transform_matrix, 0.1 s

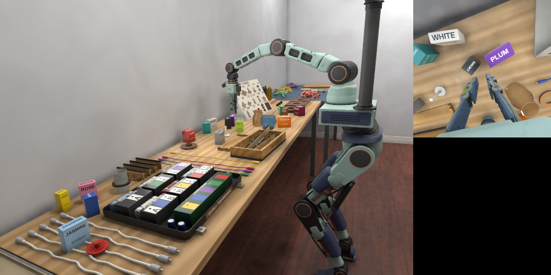R 690 -137 878, 1 0 -100, -1 -100 0, 24. Base. Camera -147 1502 1235, 53 -80 -28, -85 -53 -7
matrix: 1.000 -0.006 0.007 0.690 -0.006 -1.000 -0.004 -0.137 0.007 0.004 -1.000 0.878; gripper: 0.024
base: 0.000 0.000 0.000

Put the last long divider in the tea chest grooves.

matrix: 1.000 -0.005 0.007 0.690 -0.005 -1.000 -0.004 -0.136 0.007 0.004 -1.000 0.877
base: 0.001 0.008 0.002
